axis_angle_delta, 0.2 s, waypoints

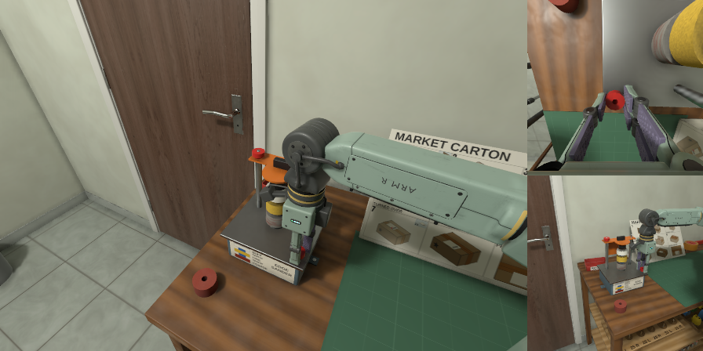R 579 90 114, -1 0 -100, 100 -7 -1, 27. Base. Head 22 35. Camera 238 33 544, 76 30 -58, 37 -93 0

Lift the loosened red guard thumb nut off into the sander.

position: 0.0 0.0 -0.9; rotation: 0.05 -0.13 -0.99 3.5; gripper: 2.4
base: 0.0 0.0 0.0
head: -0.1 0.0
